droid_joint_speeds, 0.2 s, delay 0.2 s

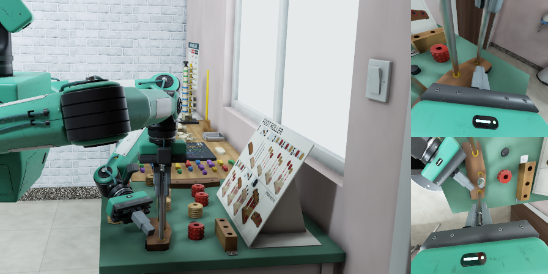R joints 108 41 -101 120 -79 84 -21, 475 -143 146, 0 0 -100, 99 14 0, 11. L joints 97 9 -131 127 -11 -62 -62, 443 -116 32, 57 -72 -39, -79 -62 -1, 0. Torso joints 499. Camera 499 -1319 523, 6 98 -20, 100 -6 3

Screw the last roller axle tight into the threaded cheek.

[0.05, 0.01, -0.05, 0.00, 0.03, -0.07, 1.93, 1.00, 0.00, 0.00, 0.00, 0.00, 0.00, 0.00, 0.00, 1.00, 0.000]
